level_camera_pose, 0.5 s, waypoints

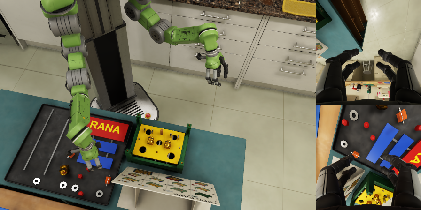R -285 1218 439, 4 100 -4, -30 5 95, 66, tips 18 -41 146, 18 41 146, -18 40 146, -18 -40 147. L 289 1112 801, 31 90 -29, 59 6 81, 43, tips 18 30 146, 18 -29 146, -18 -30 146, -18 29 146. Base. Camera 1363, 0 86 51, 100 0 0
R429805360504600496470505595066t500500500i500500500m500500500r500500500 L572778450531590471559506581043t500500500i500500500m500500500r500500500 B500500500

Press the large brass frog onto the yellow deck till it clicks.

R404808359503600493411506545066t500499500 Lt500499500
